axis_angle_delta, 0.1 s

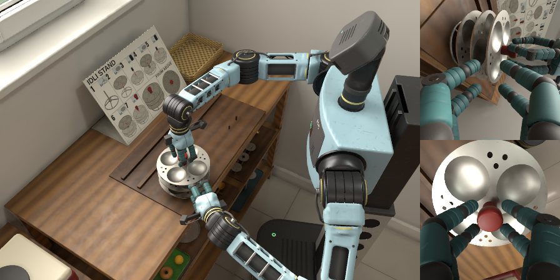R 519 23 156, 0 1 -100, -63 78 1, 28, tips 19 -22 131, 19 22 131, -19 22 131, -19 -22 131. L 445 146 151, 47 -78 -41, 21 -35 91, 24, tips 18 20 131, 19 -20 131, -19 -20 131, -19 20 131. Base. Camera 304 780 1127, 11 -65 -75, -99 -16 0

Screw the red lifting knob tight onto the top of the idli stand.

right position: -0.1 0.0 -0.1; rotation: 0.00 0.00 1.00 38.0; thumb: 0.0 0.0 0.0; index: 0.0 0.1 0.0; middle: 0.0 0.0 0.0; ring: 0.0 0.0 0.0
left position: 0.0 0.0 0.0; rotation: 0.97 0.24 0.04 0.1; gripper: 2.4; thumb: 0.0 0.0 0.0; index: 0.0 0.0 0.0; middle: 0.0 0.0 0.1; ring: 0.0 0.1 0.0
base: 0.0 0.0 0.0
